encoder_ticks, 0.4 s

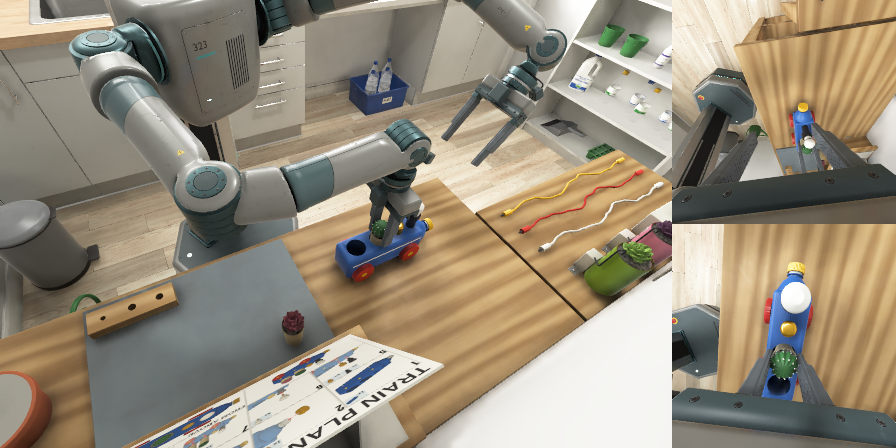R joints 84 16 -81 82 -97 97 -1, 666 -37 884, 0 0 -100, 92 -40 0, 43. L joints 116 26 -146 56 -11 82 -110, 710 235 1001, -22 -51 -83, 92 -40 0, 99. Torso joints 632. Base. Camera 844 -518 1506, -34 54 -77, 79 60 7
3007,2232,1128,2980,948,3146,2032,43,3373,2339,391,2688,1927,2980,792,99,632,0,0,2048

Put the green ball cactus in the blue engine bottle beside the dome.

3006,2232,1128,2981,947,3146,2033,71,3372,2339,391,2687,1927,2981,792,99,632,0,0,2048
